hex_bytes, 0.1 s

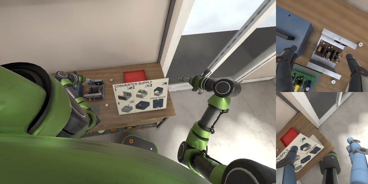R 315 585 345, 9 91 42, 86 14 -49, 126, tips 0 -75 146, 12 74 147, -12 74 147. L -450 812 487, -10 97 24, 90 -2 44, 126, tips 0 74 145, 12 -73 147, -12 -73 146. Base. Camera 1824, 0 89 46, 100 0 0

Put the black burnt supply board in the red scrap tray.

8008008008008008000008008008008008008008008008007EB86B80F7A37F48CF013800800800800800800800800800800800800
